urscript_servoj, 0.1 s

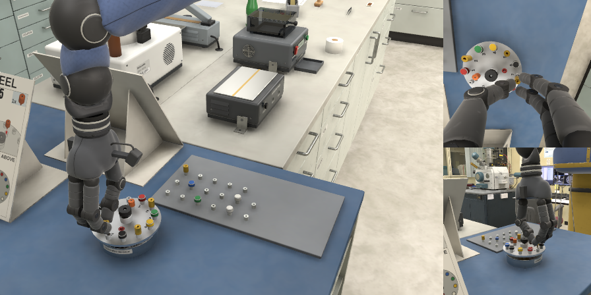R joints 84 2 -103 59 -71 4 61, 899 138 94, 0 9 -100, 5 99 9, 1, tips 0 -14 177, 15 13 179, -15 8 177. Torso joints 876. Base. Camera 490 667 659, 27 -79 -55, -95 -32 0
servoj([1.4741, 0.0329, -1.7990, 1.0239, -1.2412, 0.0770, 1.0600])
rq_move(253)
set_thumb([0.000, -0.014, 0.177])
set_index([0.015, 0.013, 0.179])
set_middle([-0.015, 0.008, 0.177])
set_torso([0.876])
set_base([0.000, 0.000, 0.0000])

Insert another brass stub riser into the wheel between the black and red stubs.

servoj([1.4719, 0.0304, -1.7996, 1.0212, -1.2399, 0.0759, 1.0599])
rq_move(255)
set_thumb([0.000, -0.011, 0.176])
set_index([0.015, 0.009, 0.177])
set_base([0.000, 0.000, 0.0003])
